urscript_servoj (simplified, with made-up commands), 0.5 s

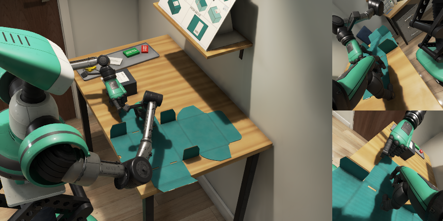R joints 59 6 -58 80 62 -75 -31, 470 128 25, 0 -7 -100, 3 100 -7, 32, tips 16 15 107, 16 79 108, 6 44 74, -10 40 66, -21 39 59. L joints 12 56 -7 108 98 -82 -69, 401 251 25, 1 -12 -99, -4 99 -12, 31, tips 16 -15 108, 16 -79 108, 6 -44 74, -10 -40 66, -22 -39 60. Torso joints 225. Base. Camera -45 -1075 1255, 35 66 -66, 89 -45 2
right: servoj([1.0341, 0.0975, -1.0161, 1.3944, 1.0892, -1.3125, -0.5469])
right: rq_move(171)
right: set_thumb([0.016, 0.015, 0.107])
right: set_index([0.016, 0.079, 0.108])
right: set_middle([0.006, 0.044, 0.074])
right: set_ring([-0.010, 0.040, 0.066])
right: set_little([-0.021, 0.039, 0.059])
left: servoj([0.2172, 0.9705, -0.1213, 1.8805, 1.7018, -1.4268, -1.2073])
left: rq_move(172)
left: set_thumb([0.016, -0.015, 0.108])
left: set_index([0.016, -0.079, 0.108])
left: set_middle([0.006, -0.044, 0.074])
left: set_ring([-0.010, -0.040, 0.066])
left: set_little([-0.022, -0.039, 0.060])
set_torso([0.225])
set_base([0.000, 0.000, 0.0000])

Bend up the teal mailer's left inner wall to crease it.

right: servoj([1.0134, 0.0738, -1.0167, 1.2847, 1.0624, -1.2371, -0.5695])
right: rq_move(170)
right: set_thumb([0.015, 0.015, 0.108])
right: set_ring([-0.010, 0.041, 0.065])
left: servoj([0.3663, 0.8912, -0.2421, 1.7045, 1.6598, -1.4857, -1.3288])
left: rq_move(171)
left: set_index([0.016, -0.079, 0.109])
left: set_little([-0.021, -0.039, 0.060])
set_base([0.000, 0.000, -0.0002])
